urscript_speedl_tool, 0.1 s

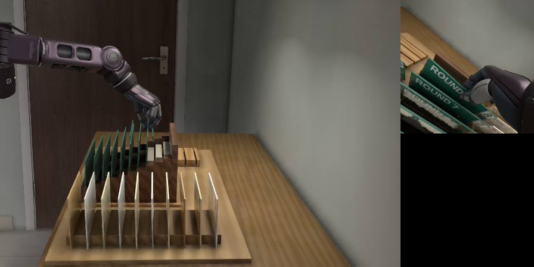R -126 322 1247, 3 100 8, 100 -4 9, 0, tips 12 34 104, 19 45 105, 5 45 105, -9 36 47, -19 35 42. Base. Camera 521, 1 26 96, 100 -4 0

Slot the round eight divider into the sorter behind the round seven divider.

speedl(in_tool([0.017, 0.003, 0.018, 0.03, -0.08, -0.01]), a=5)
rq_move(254)
set_thumb([0.000, 0.000, 0.000])
set_index([0.000, 0.000, 0.000])
set_middle([0.000, 0.000, 0.000])
set_ring([0.000, 0.000, 0.000])
set_little([0.000, 0.000, 0.000])
set_base([0.000, 0.000, 0.00])
